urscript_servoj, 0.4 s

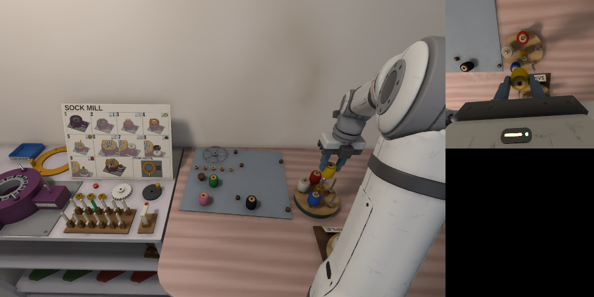R joints 22 18 107 0 55 -22, 508 -179 218, 0 0 -100, 1 -100 0, 39. Torso joints 481. Base. Camera 8 152 721, 76 2 -65, 3 -100 0
servoj([0.3809, 0.3085, 1.8678, 0.0013, 0.9684, -0.3879])
rq_move(165)
set_torso([0.481])
set_base([0.000, 0.000, 0.0000])

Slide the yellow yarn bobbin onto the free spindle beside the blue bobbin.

servoj([0.4747, 0.3871, 1.8557, -0.0054, 0.9015, -0.4769])
rq_move(171)
